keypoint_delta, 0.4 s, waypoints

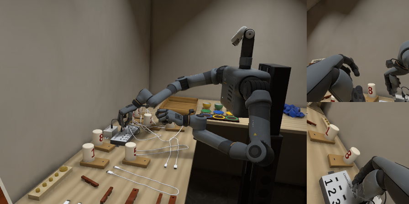R -165 507 1320, -16 99 -4, -93 -17 -32, 0, tips 18 40 123, 24 52 125, 6 53 125, -13 42 56. L 38 422 1194, -80 46 37, 59 69 42, 12, tips 18 -26 108, 26 -67 109, 6 -44 75, -13 -41 67. Base. Camera 607, 1 26 97, 100 -3 0

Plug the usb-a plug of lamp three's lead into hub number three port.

R501520500501500504493498500t503528486i499484493m500484491r500500500 L500500501497497497503503501t500500500i500500500m500501499r500500499
